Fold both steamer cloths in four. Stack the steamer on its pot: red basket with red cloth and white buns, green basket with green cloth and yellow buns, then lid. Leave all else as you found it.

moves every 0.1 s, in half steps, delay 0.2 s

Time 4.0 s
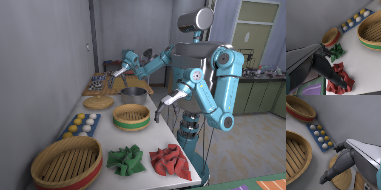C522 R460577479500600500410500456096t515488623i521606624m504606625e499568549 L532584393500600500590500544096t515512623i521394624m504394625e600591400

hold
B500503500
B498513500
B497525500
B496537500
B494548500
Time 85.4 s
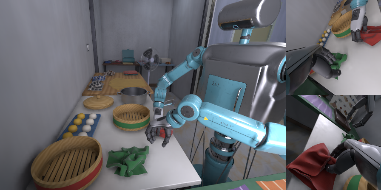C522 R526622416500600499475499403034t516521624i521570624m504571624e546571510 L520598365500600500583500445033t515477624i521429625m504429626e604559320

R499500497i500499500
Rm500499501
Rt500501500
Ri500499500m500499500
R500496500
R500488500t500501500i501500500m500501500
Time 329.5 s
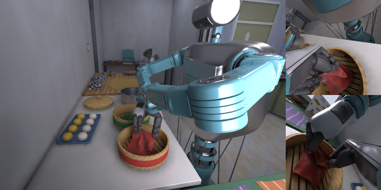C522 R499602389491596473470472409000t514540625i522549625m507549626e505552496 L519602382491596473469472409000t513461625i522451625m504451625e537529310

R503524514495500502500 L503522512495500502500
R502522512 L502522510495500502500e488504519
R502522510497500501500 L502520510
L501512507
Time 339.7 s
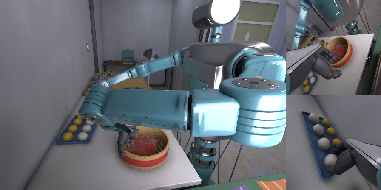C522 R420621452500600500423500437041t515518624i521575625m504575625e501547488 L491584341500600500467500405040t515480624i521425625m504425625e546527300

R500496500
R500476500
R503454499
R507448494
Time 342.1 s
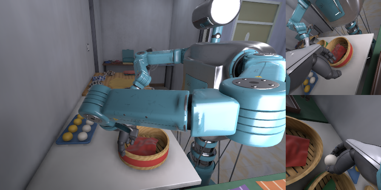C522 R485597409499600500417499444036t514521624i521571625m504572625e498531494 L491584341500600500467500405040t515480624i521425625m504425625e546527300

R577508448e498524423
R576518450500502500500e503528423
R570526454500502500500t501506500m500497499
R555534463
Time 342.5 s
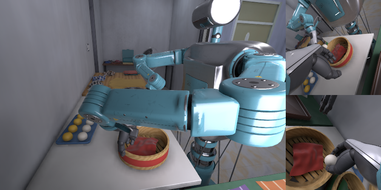C522 R501597398500600500416500446036t514521624i521571625m504572625e497535479 L491584341500600500467500405040t515480624i521425625m504425625e546527300

R537538475500502500500
R522542485
R511548494
R505556498e511528496
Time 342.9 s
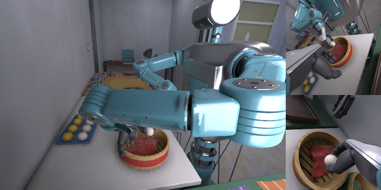C522 R513604390500600500415500447035t515521624i521571625m504572625e499542467 L491584341500600500467500405040t515480624i521425625m504425625e546527300

R503556499498500499500e511526496
R503538499
hold
hold
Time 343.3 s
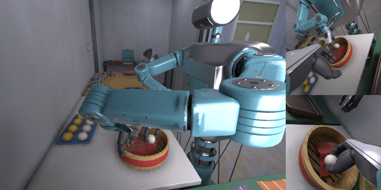C522 R515615389500600500415500448035t515521625i521571625m504572625e502549465 L491584341500600500467500405040t515480624i521425625m504425625e546527300

hold
Rt500503500i500498500m500499500
Rt500499500i500499500m500499500
Ri500501500m500501500
Rt500499500i500502500m500502500
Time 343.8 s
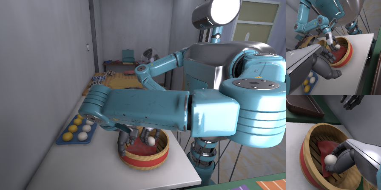C522 R515616389500600500415500448036t515521625i521571625m504572625e502550465 L491584341500600500467500405040t515480624i521425625m504425625e546527300

Rt500498500i500503500m500503500
Rt500497500i500503500m500503500
Rt500492500i500508500m500508500
Ri500508500m500508500
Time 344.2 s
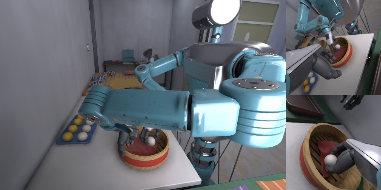C522 R515616389500600500415500448040t515519625i521573625m504574625e502550465 L491584341500600500467500405040t515480624i521425625m504425625e546527300

hold
hold
hold
hold
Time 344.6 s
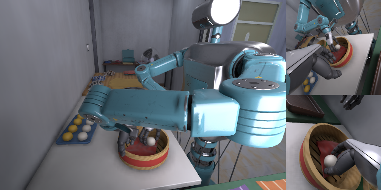C522 R515616389500600500415500448055t514511625i521582625m504582625e502550465 L491584341500600500467500405040t515480624i521425625m504425625e546527300

R498486499
R497462501
R497446501
R497444503
R489452506e488466508
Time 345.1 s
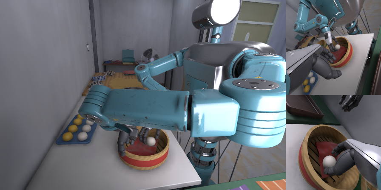C522 R514613389500600500415500448056t514511625i521582625m504583625e501548465 L491584341500600500467500405040t515480624i521425625m504425625e546527300

R477460512
R458468521
R439470530500498500500
R423476536500496500500
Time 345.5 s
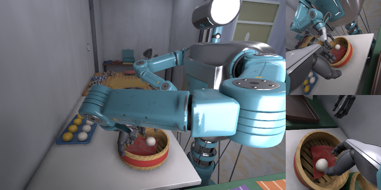C522 R512603390500600500415500448056t514511625i521582625m504583625e499542468 L491584341500600500467500405040t515480624i521425625m504425625e546527300

R415484540e495466567
R412492542500498500500e498470565
R411498544500498500500e502476562
R408502547500496500500
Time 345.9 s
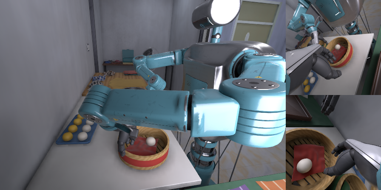C522 R497598397500600500416500446056t514511625i521582625m504583625e497535480 L491584341500600500467500405040t515480624i521425625m504425625e546527300

R403500547
R401500548500496500500
R400502550
R400502550500498500500e506484527
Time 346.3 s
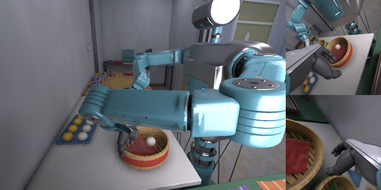C522 R478598407500600500417500444056t514511625i521582625m504583625e498531492 L491584341500600500467500405040t515480624i521425625m504425625e546527300

R401502548500498500500e504484517
R404502546499496502500e499488506
R408506545
R411508544499498502500
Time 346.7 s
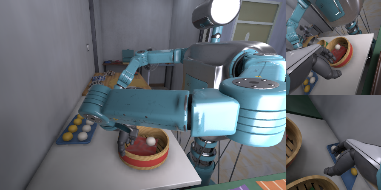C522 R458598417501600500418501442056t514511625i521582625m504583625e499528498 L491584341500600500467500405040t515480624i521425625m504425625e546527300

R411516544500498500500
R414524541500496500500
R421532537
R434540532
